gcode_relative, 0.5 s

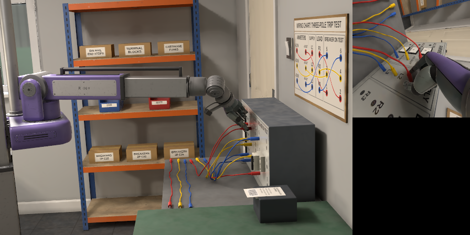R 799 -306 994, 56 -35 -75, 34 92 -18, 8, tips 15 28 122, 15 69 123, 7 33 77, -8 29 70, -18 31 61. Base. Camera -71 -1974 1391, 32 93 -18, 94 -34 -5

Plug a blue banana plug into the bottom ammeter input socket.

G91 G1 X-12.3 Y4.6 Z14.8 A0.7 B0.2 C-1.0 S9.5
M100 (index) 0.2 -1.3 -0.3
M100 (middle) 0.0 1.8 6.5
M100 (ring) 0.2 1.6 4.1
M100 (little) -0.2 0.8 6.6
